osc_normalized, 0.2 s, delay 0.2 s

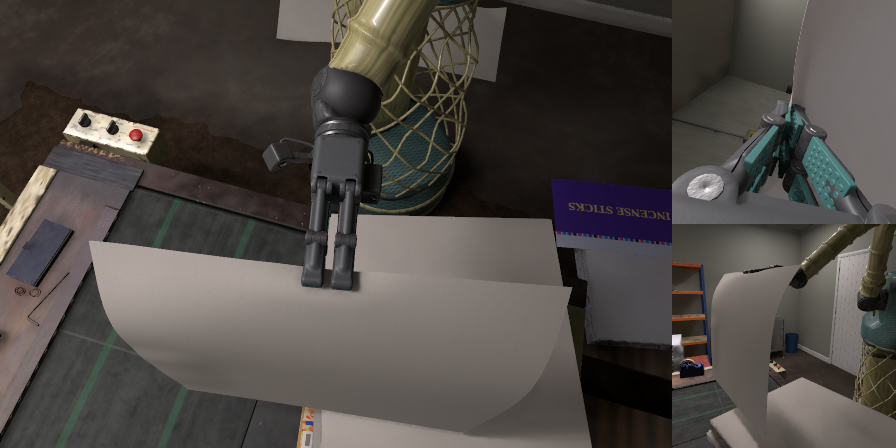R 754 -712 705, 83 -56 0, 0 -1 -100, 2. Camera 903 -795 1196, -36 22 -91, 48 88 2

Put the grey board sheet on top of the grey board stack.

[0.235, 0.183, -0.007, 0.003, 0.004, 0.021, 1.00]
